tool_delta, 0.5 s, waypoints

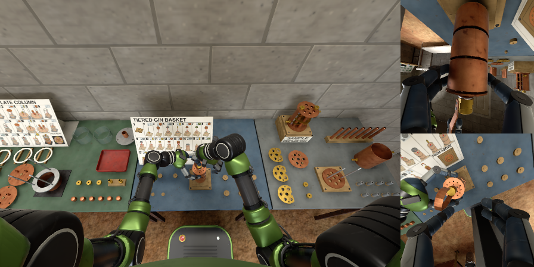R 27 724 288, 0 100 1, 94 0 -34, 49, tips 0 -33 145, 12 34 147, -12 34 146. L -3 849 319, 82 50 -29, 33 0 94, 58, tips 0 39 145, 12 -37 146, -12 -35 146. Base. Head 0 58. Camera 1000, 0 85 53, 100 0 0

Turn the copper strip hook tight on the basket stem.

R533482501500500500504t500496500i500500500m500500500 L501500501500500500485t500473494i500523495m500522495 B500500500
